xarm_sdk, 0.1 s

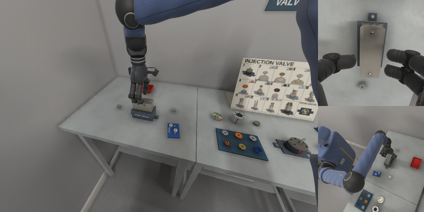R 613 114 131, 0 0 -100, -98 20 0, 48, tips 0 -36 159, 15 35 160, -15 35 160. Base. Head 3 40. Camera 140 2 479, 76 4 -65, 5 -100 0
arm.set_servo_cartesian([613.3, 113.5, 130.5, -179.9, 0.2, -101.8])
arm.set_gripper_position(270)
arm.move_thumb(0.0, -36.3, 158.8)
arm.move_index(15.2, 34.7, 160.1)
arm.move_middle(-15.2, 34.6, 160.4)
base.move(0.0, 0.0, 0.0)
head.move(3.0, 40.1)

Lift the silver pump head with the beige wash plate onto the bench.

arm.set_servo_cartesian([613.7, 113.5, 104.6, -179.9, 0.2, -101.7])
arm.set_gripper_position(273)
arm.move_thumb(0.0, -36.9, 158.4)
arm.move_index(15.2, 34.9, 160.1)
arm.move_middle(-15.2, 35.1, 160.6)
base.move(0.0, 0.1, 0.0)
head.move(3.2, 40.2)
